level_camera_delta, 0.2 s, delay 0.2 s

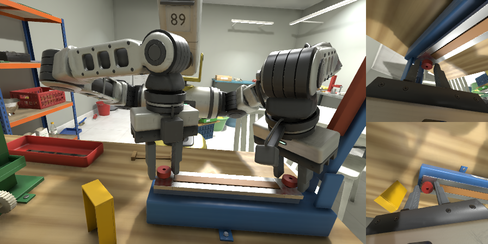R -24 196 291, 1 100 0, 91 -1 41, 36. L 220 193 284, 36 91 21, -50 0 87, 36. Base. Camera 295, 2 32 95, 100 -7 0

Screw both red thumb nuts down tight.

R501500500500548500464 L501501501500548500464 B500500500
